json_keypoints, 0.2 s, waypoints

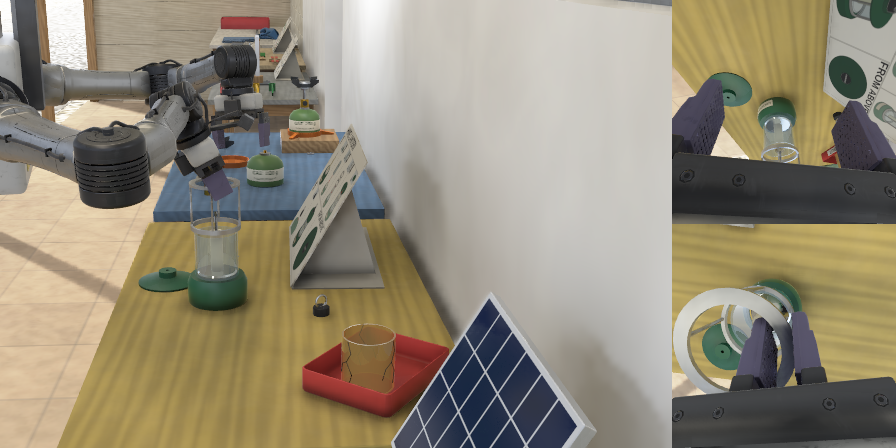R 433 -242 235, 42 3 -90, 8 -100 0, 17. L 525 70 258, 4 -15 -99, 86 -49 11, 94. Base. Camera 231 -1813 643, 25 92 -29, 97 -26 1
{"right": {"points": [382.0, -246.3, 343.6, 431.4, -223.8, 235.0, 434.5, -260.6, 235.1]}, "left": {"points": [520.3, 87.6, 376.6, 574.1, 41.5, 264.3, 475.7, 97.7, 251.9]}, "base": [0.0, 0.0, 0.000]}

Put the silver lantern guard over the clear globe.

{"right": {"points": [382.0, -246.3, 334.0, 432.1, -232.0, 225.4, 433.8, -252.3, 225.4]}, "left": {"points": [520.6, 87.1, 376.3, 574.4, 41.0, 263.9, 476.0, 97.2, 251.5]}, "base": [0.1, 0.7, 0.000]}
